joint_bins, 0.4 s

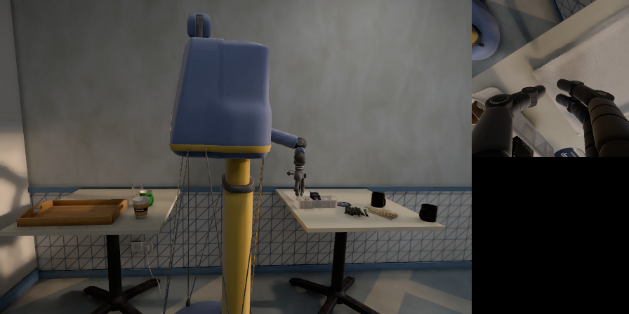R joints -50 52 -114 79 75 -24 -166, -613 -502 47, -3 -4 -100, -55 -84 5, 18, tips 0 -20 174, 15 21 176, -15 21 176. Torso joints 886. Camera -34 1252 566, -7 -99 -15, -100 7 2

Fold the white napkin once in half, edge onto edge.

130 128 127 132 129 125 108 56 128 127 128 128 129 128 128 129 128 128
